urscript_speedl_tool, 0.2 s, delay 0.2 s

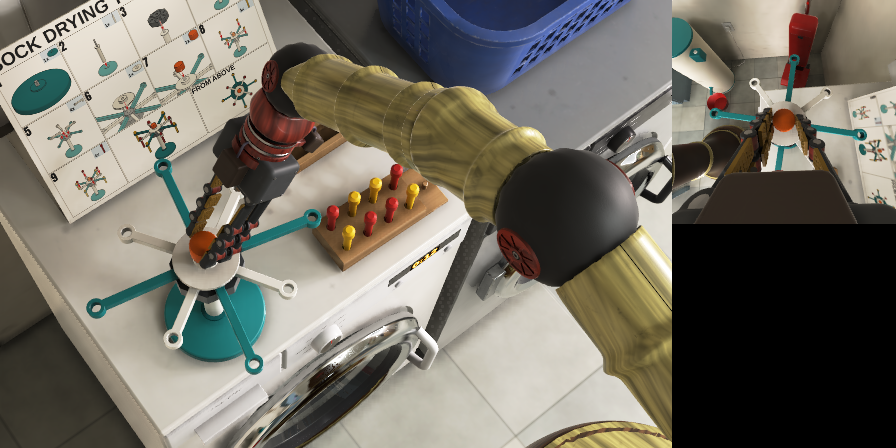R -97 1220 527, -40 87 -31, -59 1 80, 36. Base. Camera 1496, 5 91 41, 100 -5 0

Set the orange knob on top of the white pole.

speedl(in_tool([0.007, 0.001, -0.008, 0.00, 0.00, 0.00]), a=5)
rq_move(205)
set_base([0.000, 0.000, 0.00])
